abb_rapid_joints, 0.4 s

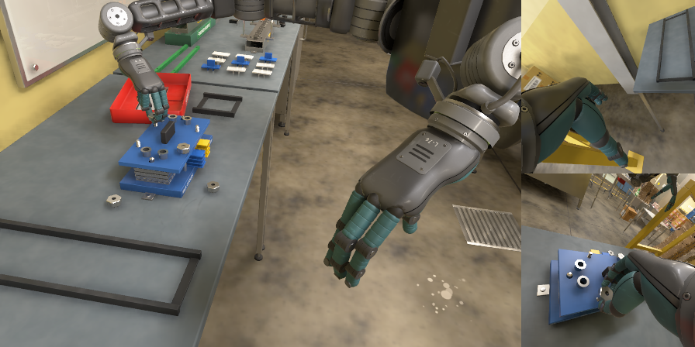R joints 92 63 -100 67 131 -89 -100, 529 -435 100, 0 0 -100, -19 98 0, 22, tips 15 28 124, 24 66 125, 6 64 125, -10 43 55. L joints 59 56 -39 126 57 -98 51, 496 235 229, 0 0 -100, -100 0 0, 96, tips 15 12 123, 21 -106 124, 4 -106 125, -12 -107 122. Torso joints 262. Base. Camera 792 433 533, -46 -69 -56, -85 53 5
T_ROB_R: MoveAbsJ [91.8,63.1,-99.6,66.7,130.8,-89.2,-100.4], vmax, fine, tool0;
T_ROB_R: g_MoveTo 21.8;
T_ROB_R: Set_thumb [14.7,28.2,124.2];
T_ROB_R: Set_index [24.2,65.8,124.8];
T_ROB_R: Set_middle [6.0,64.2,124.7];
T_ROB_R: Set_ring [-10.5,43.1,55.4];
T_ROB_L: MoveAbsJ [59.0,56.3,-39.5,125.9,57.4,-98.0,51.4], vmax, fine, tool0;
T_ROB_L: g_MoveTo 96.0;
T_ROB_L: Set_thumb [15.1,12.0,123.1];
T_ROB_L: Set_index [21.1,-105.7,124.2];
T_ROB_L: Set_middle [4.0,-106.2,125.3];
T_ROB_L: Set_ring [-12.5,-106.9,121.5];
Set_torso [261.7];
Set_base [0.0,0.0,0.0];

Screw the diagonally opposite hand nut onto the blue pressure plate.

T_ROB_R: MoveAbsJ [92.0,63.5,-99.4,66.8,130.6,-89.7,-100.3], vmax, fine, tool0;
T_ROB_R: g_MoveTo 7.0;
T_ROB_R: Set_thumb [15.9,43.1,120.3];
T_ROB_R: Set_index [22.9,58.3,122.8];
T_ROB_R: Set_middle [5.9,57.6,122.1];
T_ROB_R: Set_ring [-10.4,42.3,55.9];
T_ROB_L: MoveAbsJ [59.0,56.3,-39.4,125.9,57.4,-98.0,51.4], vmax, fine, tool0;
